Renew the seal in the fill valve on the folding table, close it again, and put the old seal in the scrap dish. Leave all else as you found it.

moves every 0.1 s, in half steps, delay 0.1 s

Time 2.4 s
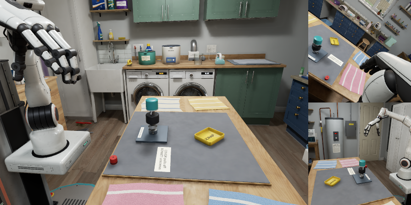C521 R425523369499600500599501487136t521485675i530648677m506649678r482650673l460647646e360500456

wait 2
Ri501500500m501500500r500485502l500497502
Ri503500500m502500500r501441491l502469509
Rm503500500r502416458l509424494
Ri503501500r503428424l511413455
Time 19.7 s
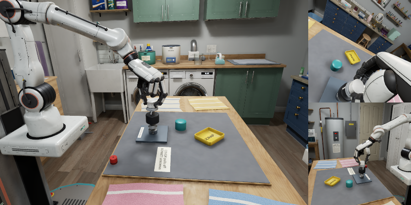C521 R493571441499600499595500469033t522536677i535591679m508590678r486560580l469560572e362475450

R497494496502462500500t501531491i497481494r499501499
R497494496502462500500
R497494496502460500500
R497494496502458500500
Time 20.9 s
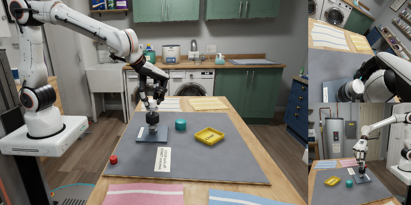C521 R493571442501600499574500567033t522537677i535591679m508590678r485561579l469560572e379477444

R498494498502406502500
R498494498502410502500
R499494496501428504500
R499494496501450504500
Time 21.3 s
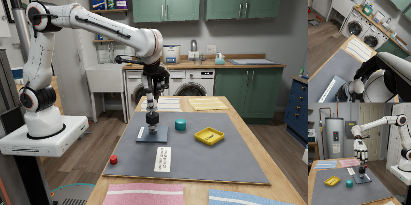C521 R493571442502600500507500600033t522537677i535591679m508590678r485561579l469560572e399484438

R499494496500474502500
R499494496
hold
hold
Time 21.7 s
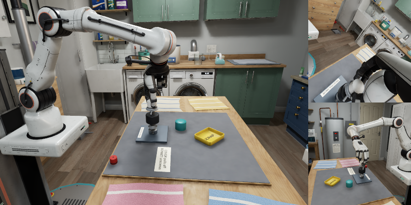C521 R493571442501600500484500599033t522537677i535591679m508590678r485561579l469560572e406488437

Rt500515496i498490497m500493497
R497494496500502500500t501500500i500499500m500499500
R497494496500510500500t500499500i500501500m500501500
R499494496500520500500t500499500i500501500m500501500
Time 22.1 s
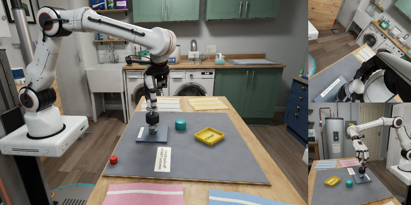C521 R493571442500600500485500599035t521535677i535593679m508592678r485561579l469560572e406488437

R499496496500540502500t500498500i500502500m500501500
R498496498500562500500t500497500i499502500m500502500
R497496496500578500500t500493500i499510499m500510499r500498505l501498504
R497496496500586498500i498510499m500511499l500498504
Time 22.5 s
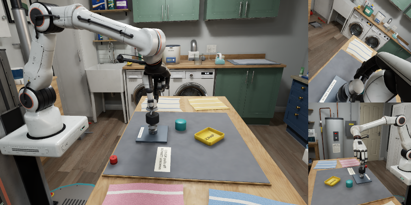C521 R493571442499600499521501598041t521533677i535596679m508595679r485561579l469560572e398484438

R498496498500586498500t500498500i499507499m500507499r500498510l501497508
R496496499500582498500i499501500r500499507l500499505
R496496499499576496500i500499500r500500505l501500505
R496496499499570496500r500500503l501500502
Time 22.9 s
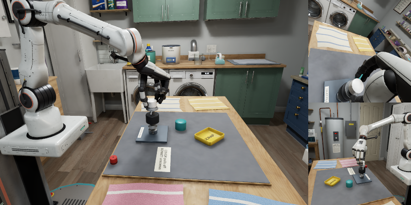C521 R493571441498600500575501566053t521529677i534604678m508604678r486558589l469557580e381478443

R496496499500560498500r500500503l501500502
R498498500498554498500l500500502
R498498500498550498500r500499502l500500502
R498498502498546498500r500499502
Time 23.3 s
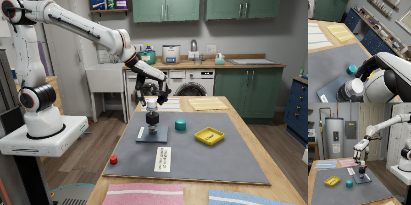C521 R493571441499600501597501526052t521530677i534604678m508604677r486558592l469557583e368476448

R498498500498542498500l501499501
R498498500498538498500l501499501
R498498500500536500500
R498500500500536500500
